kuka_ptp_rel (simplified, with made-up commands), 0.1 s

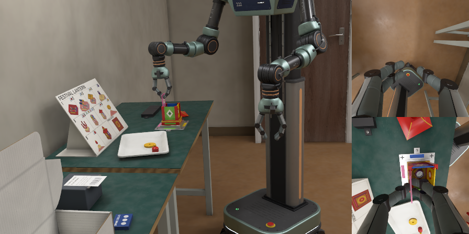R joints 9 10 89 11 -100 -131, 463 -294 161, -3 2 -100, -66 75 3, 0, tips 0 -6 145, 12 8 146, -12 8 146. L joints 10 21 72 20 -83 126, 461 395 94, 1 0 -100, 68 -74 0, 26, tips 0 22 146, 12 -20 146, -12 -20 146. Torso joints 917. Base. Camera 1592 1355 583, -57 -78 -26, -80 60 -7

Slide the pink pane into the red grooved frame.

R: PTP_REL {A1 0.10, A2 -0.28, A3 -2.47, A4 -0.33, A5 2.33, A6 -0.43}
L: GRIP(26.1)
